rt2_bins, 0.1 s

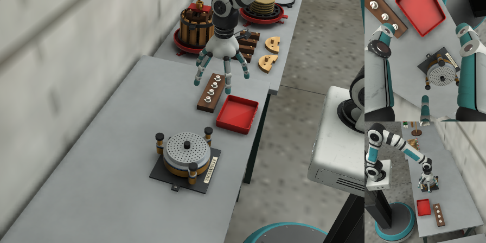R 509 -106 270, 0 0 -100, 0 100 0, 158, tips 0 -90 147, 85 -28 147, 53 73 147, -53 73 147, -85 -28 147. Base. Camera 242 870 1010, 27 -67 -69, -92 -39 2

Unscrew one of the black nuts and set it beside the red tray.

0 128 128 128 128 128 128 0 128 128 128 128 128 128 128 128 128 128 128 128 128 128 128 131 128 128
